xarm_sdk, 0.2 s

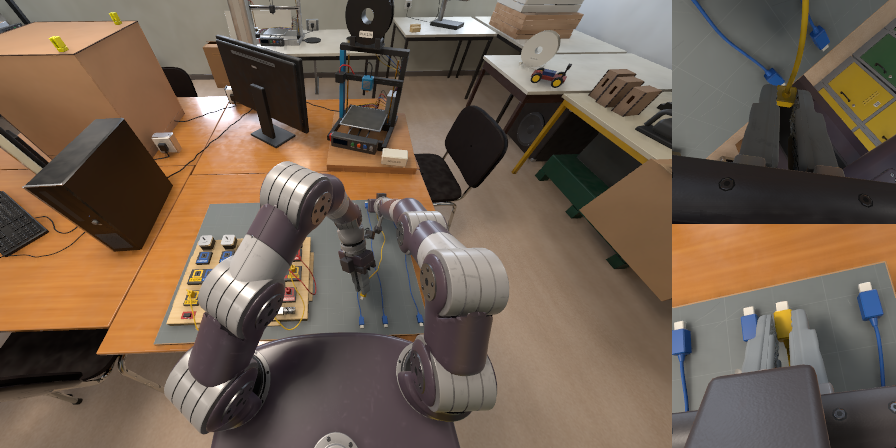R 683 -193 50, 74 0 -68, -2 -100 -2, 14. L 296 -90 109, -52 -19 -83, -59 -63 51, 14. Base. Camera 19 -5 767, 62 -2 -79, -3 -100 0
right.set_servo_cartesian([683.3, -192.7, 50.4, -178.3, -47.4, -2.6])
right.set_gripper_position(123)
left.set_servo_cartesian([296.2, -90.2, 109.4, 148.3, 12.5, -50.8])
left.set_gripper_position(123)
base.move(0.0, 0.0, 0.0)

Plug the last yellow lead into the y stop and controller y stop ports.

right.set_servo_cartesian([668.4, -176.1, 88.9, -173.7, -42.1, -7.3])
right.set_gripper_position(0)
left.set_servo_cartesian([306.2, -64.9, 139.9, 149.2, 6.6, -53.2])
left.set_gripper_position(0)
